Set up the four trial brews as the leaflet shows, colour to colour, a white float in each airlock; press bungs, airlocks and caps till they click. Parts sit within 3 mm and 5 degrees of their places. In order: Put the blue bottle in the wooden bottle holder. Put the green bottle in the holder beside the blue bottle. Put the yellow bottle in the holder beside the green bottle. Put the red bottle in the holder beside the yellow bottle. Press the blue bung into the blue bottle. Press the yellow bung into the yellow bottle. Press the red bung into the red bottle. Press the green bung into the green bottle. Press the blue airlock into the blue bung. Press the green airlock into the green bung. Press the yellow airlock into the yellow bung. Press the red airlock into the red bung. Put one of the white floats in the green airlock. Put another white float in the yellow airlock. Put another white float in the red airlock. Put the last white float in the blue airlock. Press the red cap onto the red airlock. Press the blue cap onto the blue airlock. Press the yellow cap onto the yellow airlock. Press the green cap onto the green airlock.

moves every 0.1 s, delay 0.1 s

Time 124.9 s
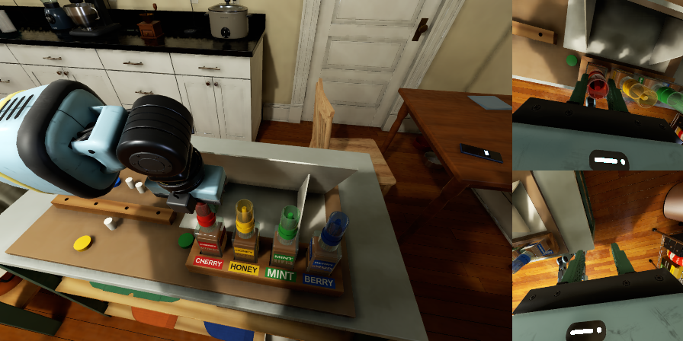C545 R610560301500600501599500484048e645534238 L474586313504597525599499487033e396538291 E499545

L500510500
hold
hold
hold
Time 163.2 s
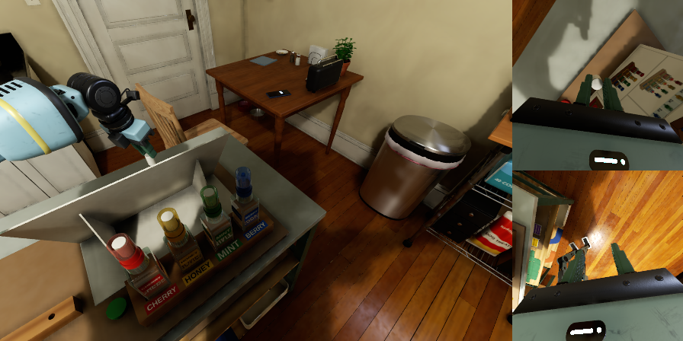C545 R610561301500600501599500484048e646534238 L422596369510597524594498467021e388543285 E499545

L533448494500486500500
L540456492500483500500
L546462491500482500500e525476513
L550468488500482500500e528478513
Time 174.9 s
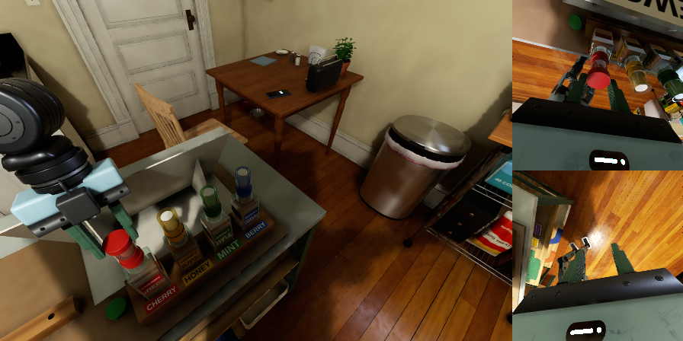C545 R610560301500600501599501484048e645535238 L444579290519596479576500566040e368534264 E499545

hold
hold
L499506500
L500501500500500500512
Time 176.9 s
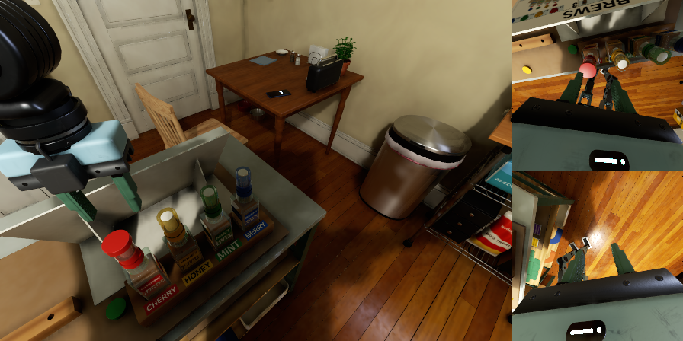C545 R610560300500600501599500484048e645534238 L448562295503600496597499526052e376524273 E499545

L502498503503505501500
hold
L500500500500500500500
hold
B500499501
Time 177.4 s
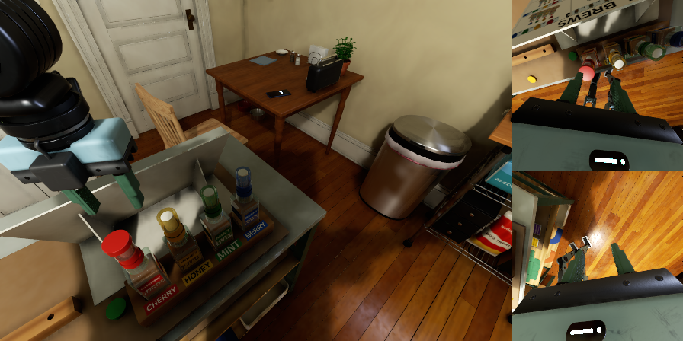C545 R610560300500600501599500484048e645534238 L449561296501600499598499519052e378523274 E499545

B502497508
B505492521
B508486536
B510480549
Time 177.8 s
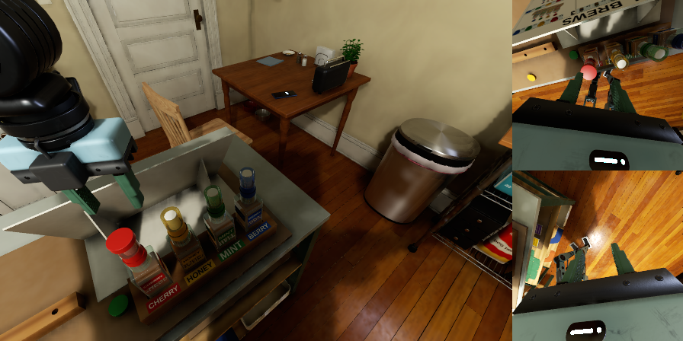C545 R610560301500600501599500484048e646535236 L449561296501600499598499519052e378523276 E499545

B513476559
B515474567
B516472571
B516472571
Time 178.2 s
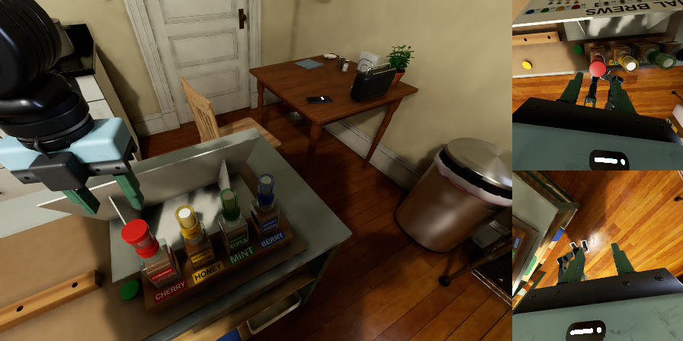C545 R610560301500600501599501484048e645534233 L449561296501600499598499519052e378523277 E499545

B516473569
B514476563
B512479554
B509483543
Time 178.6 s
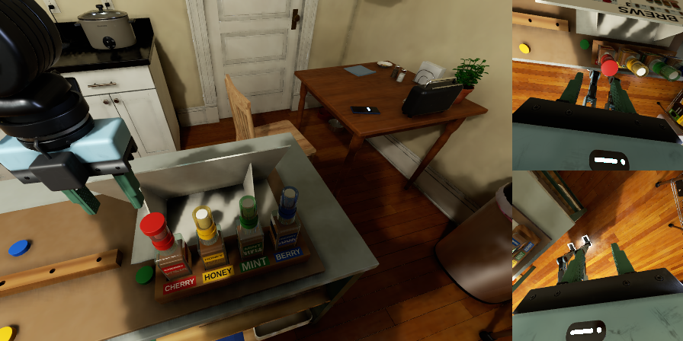C545 R610561300499600500599501484048e644534234 L449561296501600499598499519052e377523275 E499545

B506489529
B503495514
hold
hold
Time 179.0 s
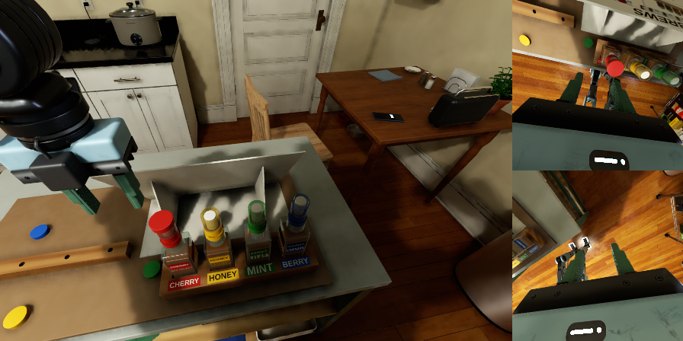C545 R610561300500600500599501484048e645534238 L449561296501600499598499519052e377523274 E499545

hold
hold
hold
hold
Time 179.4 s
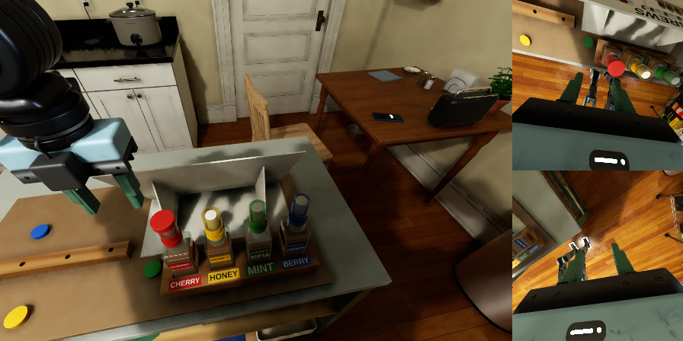C545 R610560300500600501599500484048e645534238 L449561296501600499598499519052e377523274 E499545

hold
L498495500
L494491502500500500507
L482498506
L468510509
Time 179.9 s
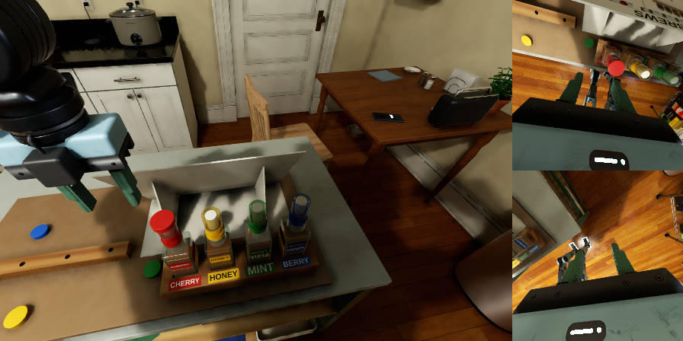C545 R610560300500600501599501484048e645534238 L448559297501600499598499519058e377523273 E499545

L456523512
L450531514
L448535515
L448535516500500500500
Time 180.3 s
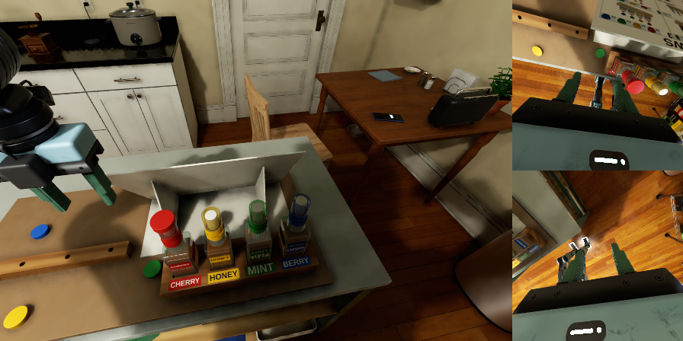C545 R610560300500600501599501484048e646534238 L430568302501600499598499519059e367531262 E499545

L448535516
L448536516e487510472
L448536516
L448535516500500500500
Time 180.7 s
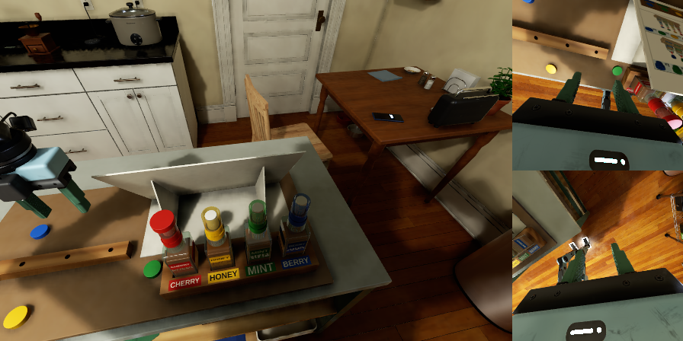C545 R610560300500600501599501484048e646534238 L407584308501600499598499519059e360538249 E499545

L448536516
L447536516
L448536516
L448536516
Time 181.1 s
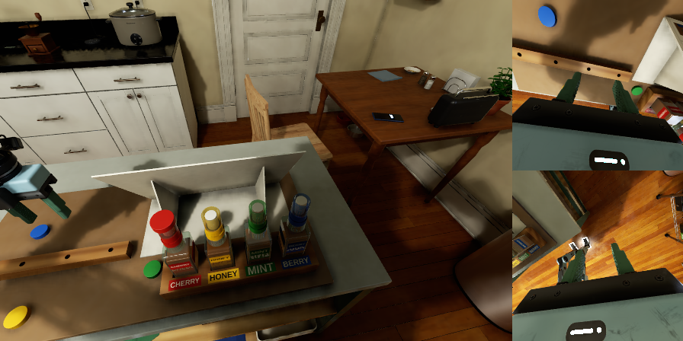C545 R610560300500600501599501484048e645534238 L384599314502600498598499519059e358542244 E499545

L448536517
L449536517501501500500e505506514
L454535516
L460531514
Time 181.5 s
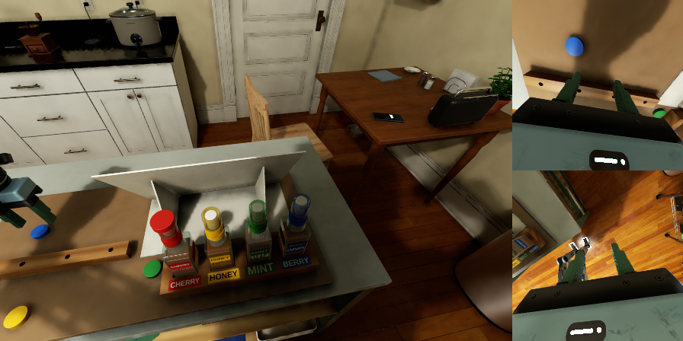C545 R610560300500600501599500484048e646534238 L361615320502600498598499519059e359545247 E499545

L474524510
L486515507
L495507504
hold
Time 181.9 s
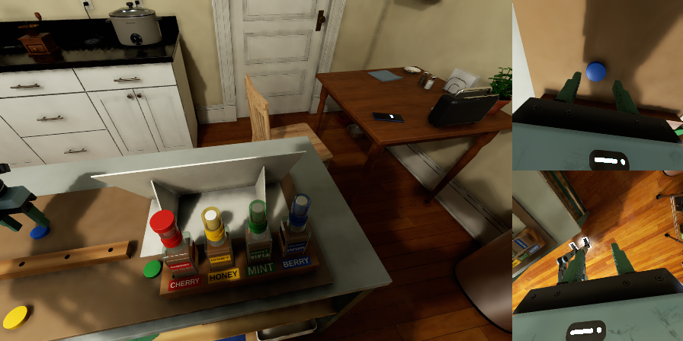C545 R610560300500600501599500484048e646534238 L348626324501600499598499519059e363549253 E499545

hold
hold
hold
hold
L499507500
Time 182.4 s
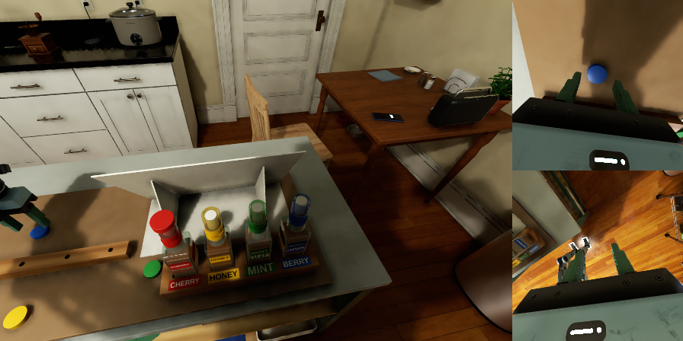C545 R610560300500600501599500484048e645534238 L348626325501600499598499519059e363549254 E499545

L498515500
L499519500
L500516500500500500467
L500510500
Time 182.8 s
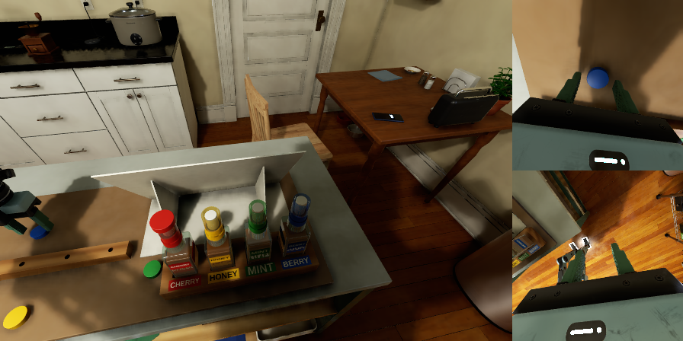C545 R610560300500600501599500484048e646534238 L347632324501600499598499519059e364552255 E499545

L500504500
hold
hold
L501495499
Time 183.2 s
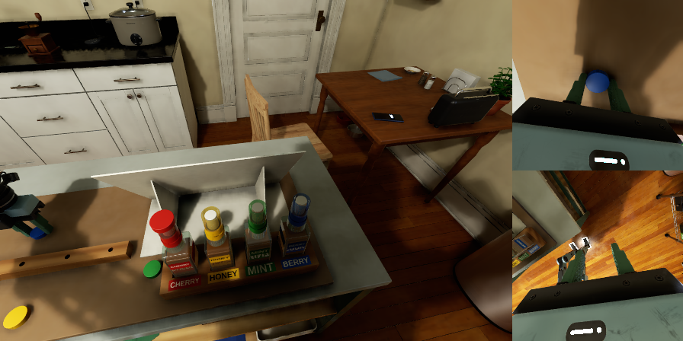C545 R610560300500600501599501484048e645534238 L347634325501600499598499519040e364553256 E499545

L504487498
L517478493
L531474486
L543473481
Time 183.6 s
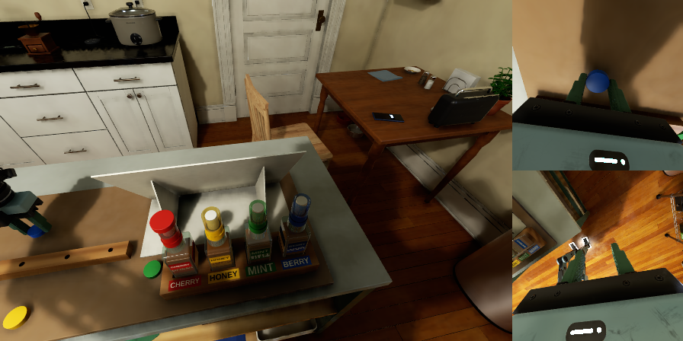C545 R610560300500600501599500484048e646534238 L352627322501600499598499519040e362550252 E499545

L551476477
L554477476
L555478476499499499500e496491488
L555478476e497491491
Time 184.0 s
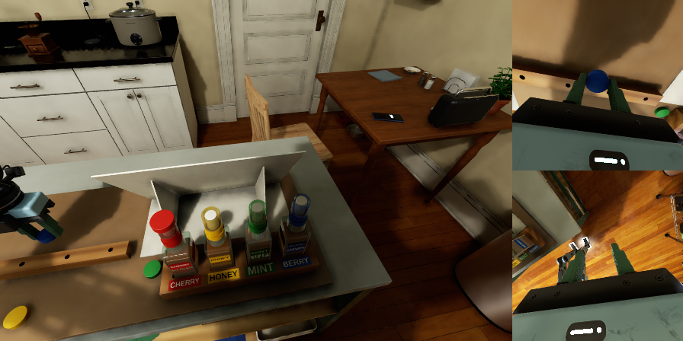C545 R610560300500600501599500484048e645534238 L374617313501600500598500519040e358546242 E499545

L555478476
L555478476
L555478477
L555478477
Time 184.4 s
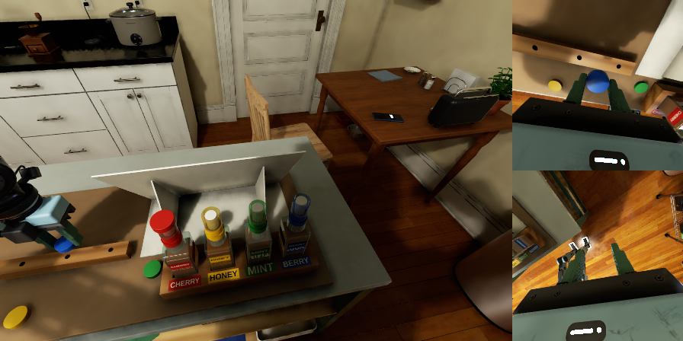C545 R610560300500600501599500484048e645534238 L398607303501600499598499519040e357543239 E499545

L555478476500500500500
L555478476
L555478478e512493533
L556478479e518490541
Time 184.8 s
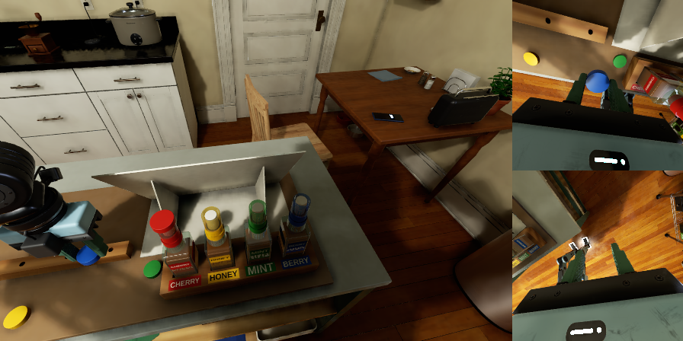C545 R610560300500600501599500484048e645534238 L422598293501600500598499519040e359542247 E499545

L557478480
L557479482
L558480484
L559479486e550484554
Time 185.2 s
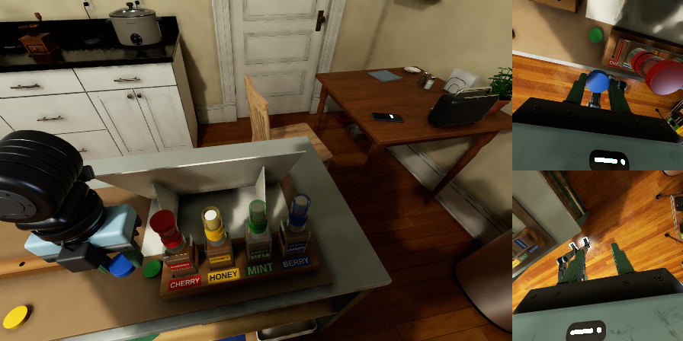C545 R610560300500600501599500484048e646534238 L447588285501600499598499519040e370538267 E499545

L559479489500500500500e557480550
L560481494e561481544
L561482499e563481536
L560483505
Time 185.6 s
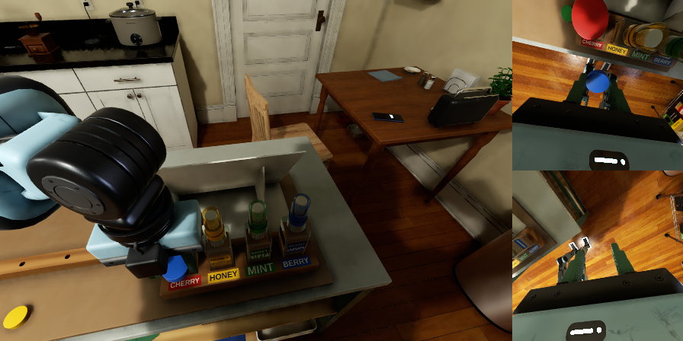C545 R610560300500600501599500484048e645534238 L473580281500600499598500519040e394530289 E499545

L559485513
L555490524
L551493535
L547496542
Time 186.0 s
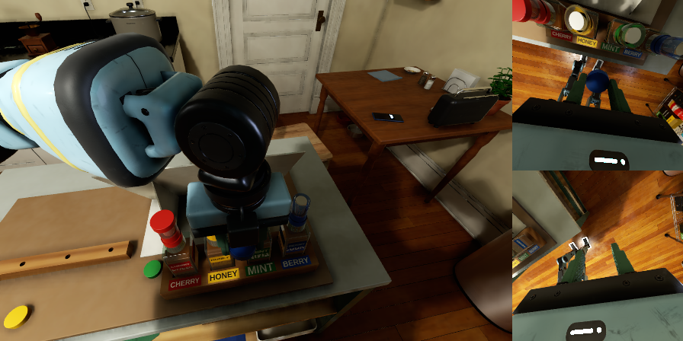C545 R610561301500600501599500484048e645534238 L498574289500600498598500519040e420525299 E499545

L543497545
L539498544
L533500539502499500500
L523502528
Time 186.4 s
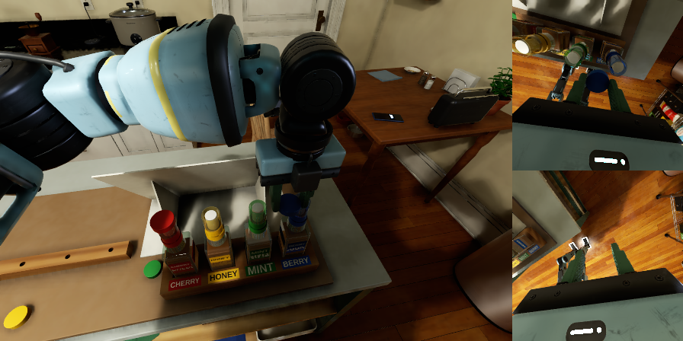C545 R610561301500600501599500484048e645534238 L516572307501600498598500520040e438526301 E499545

L514502518
L505501509
hold
hold
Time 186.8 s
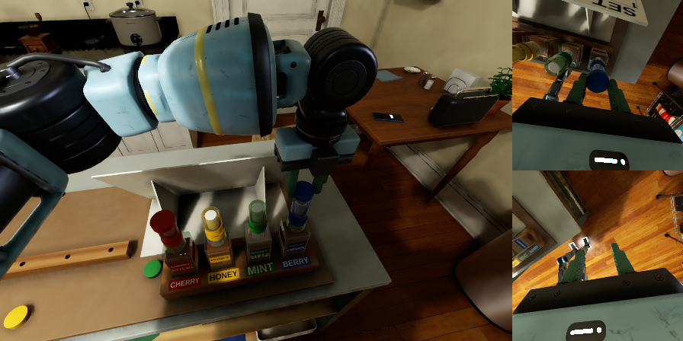C545 R610560301500600501599500484048e645534238 L522573314501600499598499520040e447526300 E499545

L500500501
hold
L500501500
L501505498499500499500e498499500
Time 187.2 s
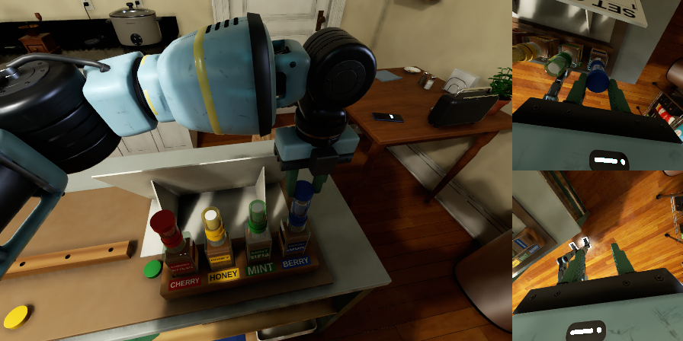C545 R610561301500600501599500484048e645534238 L521573314501600499598499520040e447526300 E499545

L501510496498500499500e499503501
L501513497
L500514499
L500513500
